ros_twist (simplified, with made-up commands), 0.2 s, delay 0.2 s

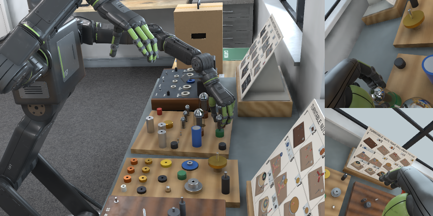R 422 -339 452, -1 0 -100, 97 -26 -1, 96, tips 15 -12 123, 21 106 124, 4 106 125, -13 107 122, -28 104 102. L 633 8 82, 0 0 -100, -71 71 0, 23, tips 15 -27 124, 24 -65 125, 6 -64 125, -10 -40 65, -22 -39 59. Base. Camera 650 -1253 735, -16 89 -42, 99 14 -7

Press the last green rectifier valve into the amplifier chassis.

right_twist: {linear: {x: 0.000, y: 0.000, z: 0.000}, angular: {x: 0.00, y: 0.00, z: 0.00}}
right_gripper: {position: 0.096}
right_thumb: {thumb_x: 0.000, thumb_y: 0.000, thumb_z: 0.000}
right_index: {index_x: 0.000, index_y: 0.000, index_z: 0.000}
right_middle: {middle_x: 0.000, middle_y: 0.000, middle_z: 0.000}
right_ring: {ring_x: 0.000, ring_y: 0.000, ring_z: 0.000}
right_little: {little_x: 0.000, little_y: 0.000, little_z: 0.000}
left_twist: {linear: {x: -0.001, y: 0.003, z: 0.037}, angular: {x: 0.00, y: 0.00, z: 0.00}}
left_gripper: {position: 0.008}
left_thumb: {thumb_x: -0.003, thumb_y: 0.005, thumb_z: 0.004}
left_index: {index_x: 0.000, index_y: 0.000, index_z: 0.000}
left_middle: {middle_x: 0.000, middle_y: 0.000, middle_z: 0.000}
left_ring: {ring_x: 0.000, ring_y: 0.000, ring_z: -0.006}
left_little: {little_x: -0.001, little_y: -0.001, little_z: -0.006}
cmd_vel: {linear: {x: 0.000, y: 0.000}, angular: {z: 0.00}}
